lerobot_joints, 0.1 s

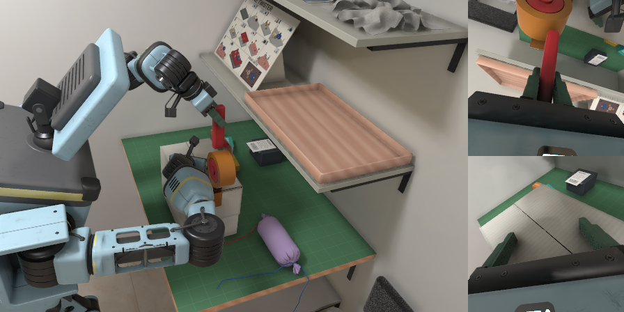R joints 109 14 -94 104 -146 41 62, 516 155 1053, 52 72 -45, 81 -58 1, 110. L joints 139 11 -75 86 -101 98 -104, 527 -9 1301, 62 -7 -78, -1 100 -9, 22. Torso joints 450. Base. Camera 149 -892 1861, 36 73 -58, 92 -39 7
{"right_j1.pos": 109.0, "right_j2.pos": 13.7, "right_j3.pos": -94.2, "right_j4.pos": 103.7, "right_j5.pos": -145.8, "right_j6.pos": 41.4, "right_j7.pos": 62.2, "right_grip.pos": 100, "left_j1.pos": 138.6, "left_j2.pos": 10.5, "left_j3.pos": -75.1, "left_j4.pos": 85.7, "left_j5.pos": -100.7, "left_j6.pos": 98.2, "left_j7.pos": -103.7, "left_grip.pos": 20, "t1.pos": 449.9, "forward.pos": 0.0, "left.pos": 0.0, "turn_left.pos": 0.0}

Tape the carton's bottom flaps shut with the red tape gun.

{"right_j1.pos": 109.3, "right_j2.pos": 13.3, "right_j3.pos": -94.8, "right_j4.pos": 103.0, "right_j5.pos": -145.1, "right_j6.pos": 41.6, "right_j7.pos": 61.5, "right_grip.pos": 100, "left_j1.pos": 137.6, "left_j2.pos": 11.3, "left_j3.pos": -75.1, "left_j4.pos": 86.4, "left_j5.pos": -100.7, "left_j6.pos": 97.4, "left_j7.pos": -103.3, "left_grip.pos": 0, "t1.pos": 449.4, "forward.pos": 0.0, "left.pos": -0.1, "turn_left.pos": 0.0}
